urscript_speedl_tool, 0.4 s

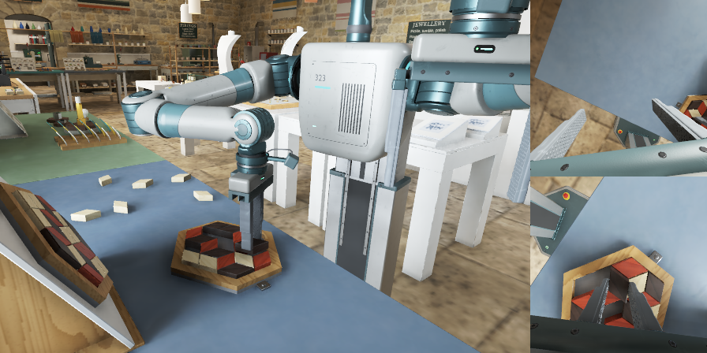R -22 399 708, 0 100 0, -40 0 -92, 38. L 227 143 400, 0 100 0, -95 0 31, 128. Base. Camera 458, 1 33 94, 100 -2 0

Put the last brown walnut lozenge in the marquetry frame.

speedl(in_tool([0.001, 0.001, 0.035, 0.00, 0.00, 0.00]), a=5) # right
rq_move(186) # right
speedl(in_tool([0.000, 0.000, 0.000, 0.00, 0.00, 0.00]), a=5) # left
rq_move(0) # left
set_base([0.000, 0.000, 0.000])
